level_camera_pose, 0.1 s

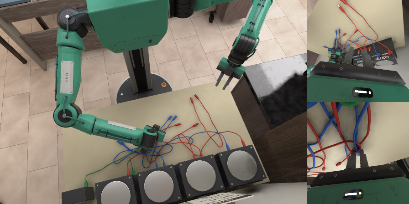R -19 1081 302, 21 87 46, -92 1 40, 12. L 289 838 450, -27 86 -43, 84 0 -54, 26. Base. Camera 1098, -4 91 40, 100 4 0
R495770326521587546408501540012 L572710362473586457584500446026 B500500500

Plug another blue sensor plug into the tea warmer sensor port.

R496768329522587545410501543000
